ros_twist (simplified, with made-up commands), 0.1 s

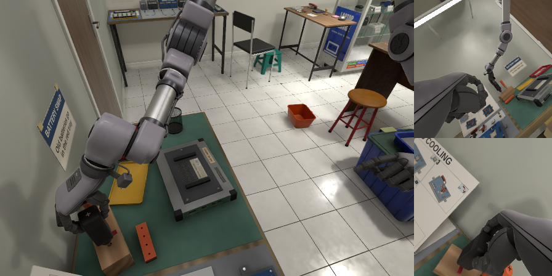R 533 -626 203, 2 0 -100, 45 -90 1, 36, tips 14 18 124, 22 68 125, 5 69 125, -12 43 56, -28 40 50. L 534 37 243, 0 -68 -73, 0 73 -68, 0, tips 33 -78 95, 26 -110 121, 5 -40 64, -11 -38 59, -27 -36 55. Base. Camera 827 -393 688, -75 9 -66, 12 99 0

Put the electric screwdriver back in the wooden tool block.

right_twist: {linear: {x: 0.000, y: 0.000, z: 0.000}, angular: {x: 0.00, y: 0.00, z: 0.00}}
right_gripper: {position: 0.023}
right_thumb: {thumb_x: -0.010, thumb_y: -0.131, thumb_z: 0.021}
right_index: {index_x: 0.000, index_y: 0.071, index_z: 0.020}
right_middle: {middle_x: 0.000, middle_y: 0.061, middle_z: 0.030}
right_ring: {ring_x: 0.000, ring_y: 0.000, ring_z: 0.000}
right_little: {little_x: 0.000, little_y: 0.000, little_z: 0.000}
left_twist: {linear: {x: 0.000, y: 0.000, z: 0.000}, angular: {x: 0.00, y: 0.00, z: 0.00}}
left_gripper: {position: 0.000}
left_thumb: {thumb_x: 0.000, thumb_y: 0.000, thumb_z: 0.000}
left_index: {index_x: 0.000, index_y: 0.000, index_z: 0.000}
left_middle: {middle_x: 0.000, middle_y: 0.000, middle_z: 0.000}
left_ring: {ring_x: 0.000, ring_y: 0.000, ring_z: 0.000}
left_little: {little_x: 0.000, little_y: 0.000, little_z: 0.000}
cmd_vel: {linear: {x: 0.000, y: 0.000}, angular: {z: 0.00}}
